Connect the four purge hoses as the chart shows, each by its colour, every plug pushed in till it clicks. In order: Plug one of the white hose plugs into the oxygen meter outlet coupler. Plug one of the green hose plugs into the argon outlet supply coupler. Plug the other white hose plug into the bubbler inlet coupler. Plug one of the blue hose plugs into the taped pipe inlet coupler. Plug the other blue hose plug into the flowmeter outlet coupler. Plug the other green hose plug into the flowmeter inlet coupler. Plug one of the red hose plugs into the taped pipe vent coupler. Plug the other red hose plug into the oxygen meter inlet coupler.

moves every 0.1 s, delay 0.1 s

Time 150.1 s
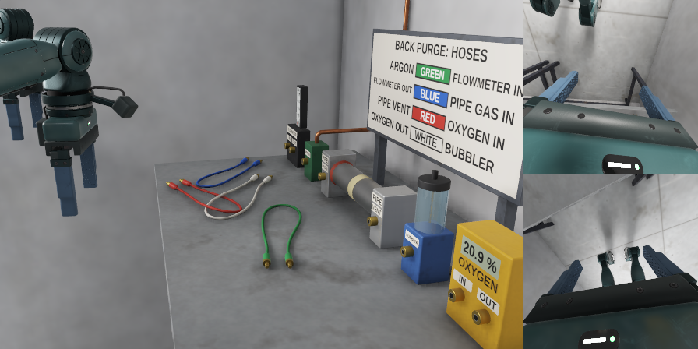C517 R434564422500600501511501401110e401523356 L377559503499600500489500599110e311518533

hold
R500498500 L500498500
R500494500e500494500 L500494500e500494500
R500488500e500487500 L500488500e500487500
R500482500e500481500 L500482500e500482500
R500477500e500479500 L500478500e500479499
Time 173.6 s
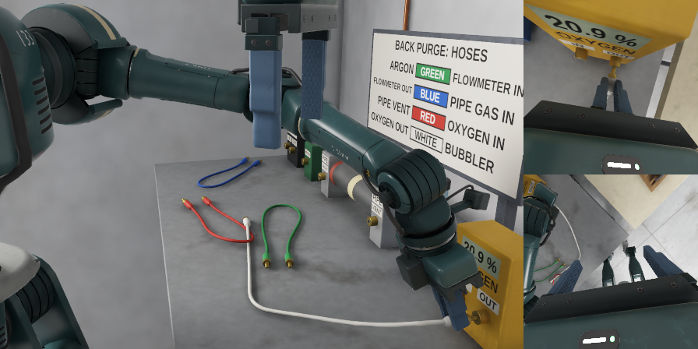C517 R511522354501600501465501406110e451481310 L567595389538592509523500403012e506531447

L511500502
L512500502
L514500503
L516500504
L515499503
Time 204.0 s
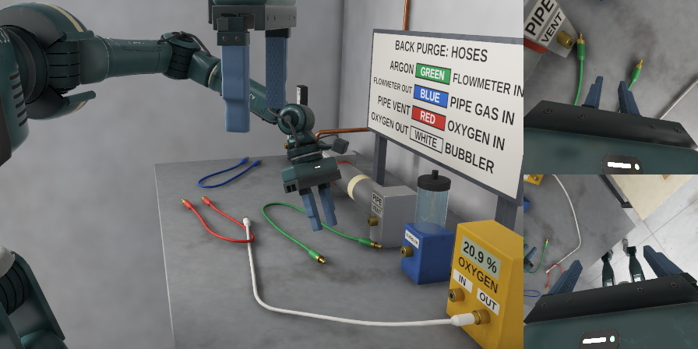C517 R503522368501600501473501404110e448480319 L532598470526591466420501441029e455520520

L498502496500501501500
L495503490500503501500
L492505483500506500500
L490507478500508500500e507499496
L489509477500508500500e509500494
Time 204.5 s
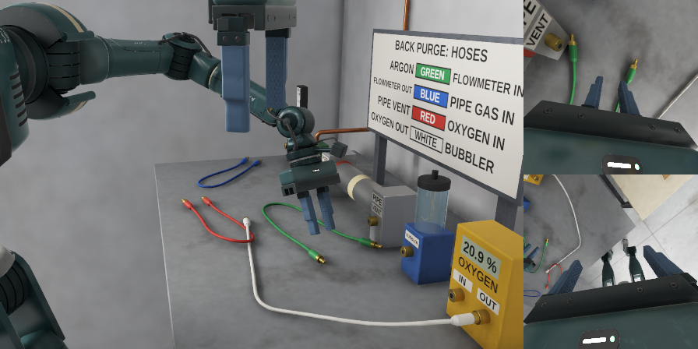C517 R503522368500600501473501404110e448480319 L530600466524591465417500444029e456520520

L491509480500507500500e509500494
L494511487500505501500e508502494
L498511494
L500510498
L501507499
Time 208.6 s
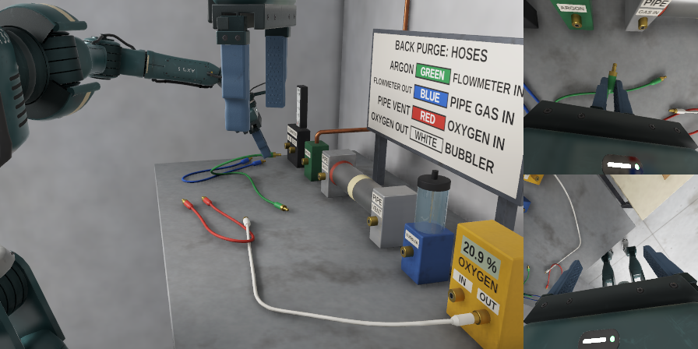C517 R503522368501600501473501404110e448480319 L505585557542591500503499400013e411521531

L515513530501489500500
L517519518501492500500
L518521509501494500500
L515518504500496500500
L510512502500498500500
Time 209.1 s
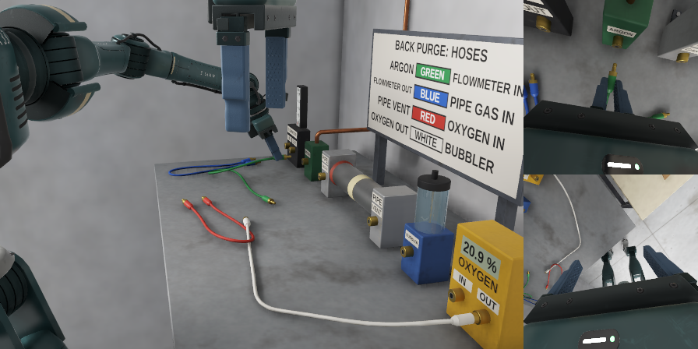C517 R503522368501600501473501404110e448481319 L513593571541591509522500402013e427521530

L505506501501499500500
hold
L501500500
hold
hold
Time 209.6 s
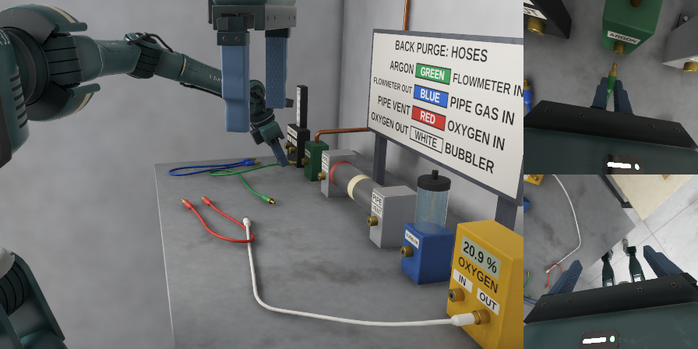C517 R503522368501600501473501404110e448481319 L515596572541591510524500403013e432520529

hold
L502499500
L505499501499500501500
L507499501
L508499501500500501500
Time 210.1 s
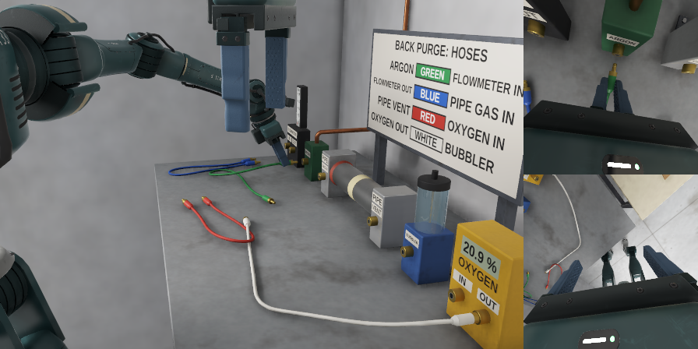C517 R503522368501600501473501404110e448481319 L516596572540591510524500403013e434520529

L507499502500499501500
L507499502
L508499502
L508500502
L510499503
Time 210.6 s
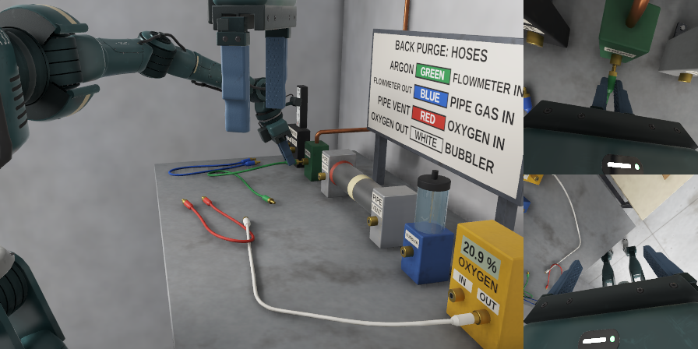C517 R503522368501600501473501404110e448481319 L520596573538592509525500403013e441519527

L512499503
L513499504
L516499504
L517499504
L519499505502499496500
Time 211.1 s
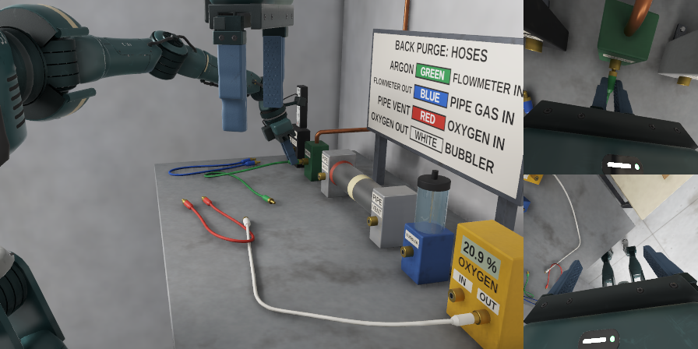C517 R502522368501600501473501404110e448481319 L522596573535593508524499403013e448520524

hold
hold
hold
L514498503
L511498503
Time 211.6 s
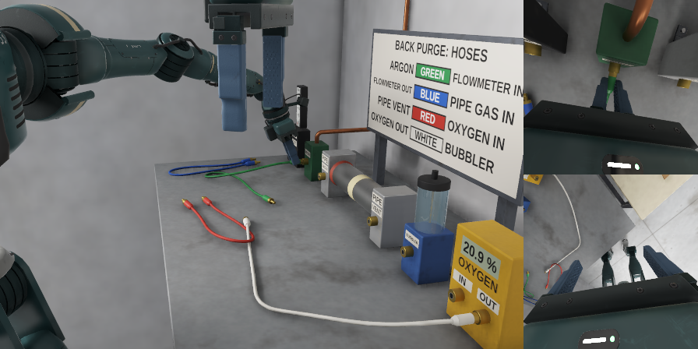C517 R502522368501600501473501404110e448481319 L523596574535594507523499403013e451521522

L507499502
L502499500
L499499499
L499498499
L499498499
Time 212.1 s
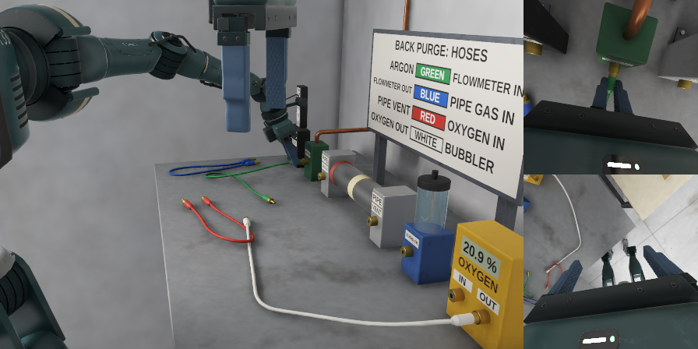C517 R503522368500600501472501404110e448481319 L523596574538592510524500403013e446520525

hold
hold
L500498500
L502498500500500499515
hold
hold
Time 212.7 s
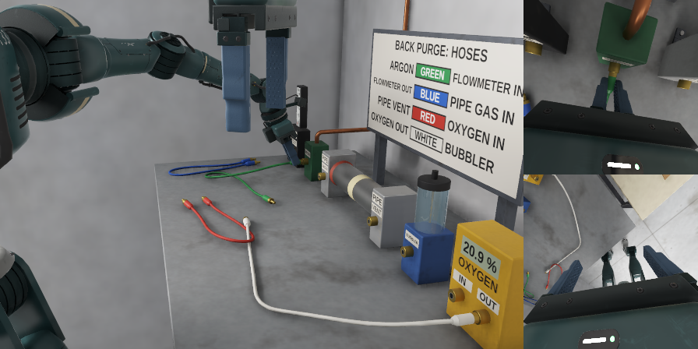C517 R503522368500600501473501404110e448481319 L523596574538592510525500403013e446520525

hold
L500500500
L498496500
L496491499
L492484496499499501500
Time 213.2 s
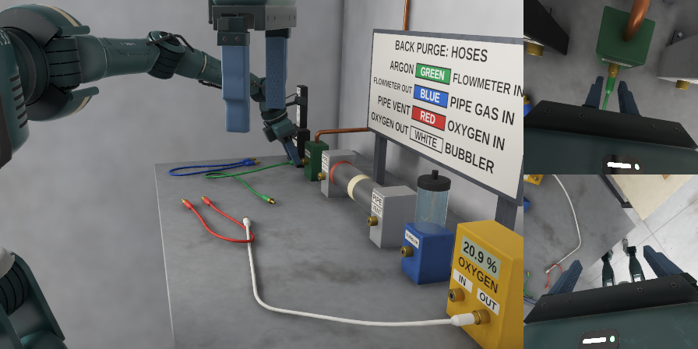C517 R503522368500600501473501404110e448481319 L523595574539592510525500403028e445519526

L489480491499498501500
L487482481500493500500
L486488471500487500500
L487494461500481500500
L487498453500478500500
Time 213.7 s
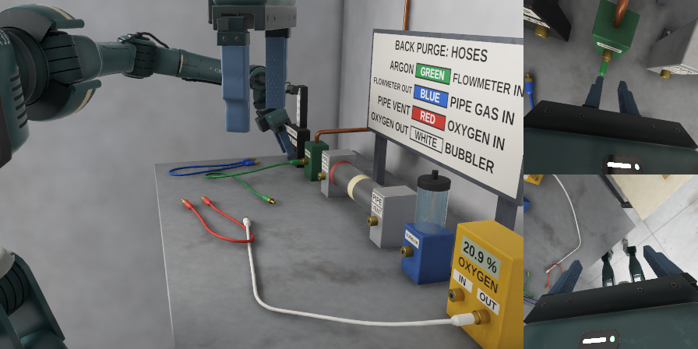C517 R503522368500600501473501404110e448481319 L518586566538592513535500406028e428521530

L487501449500477500500
L486502448500476500500
L486502448500476500500
L486503447500476501500
L486503446500476501500
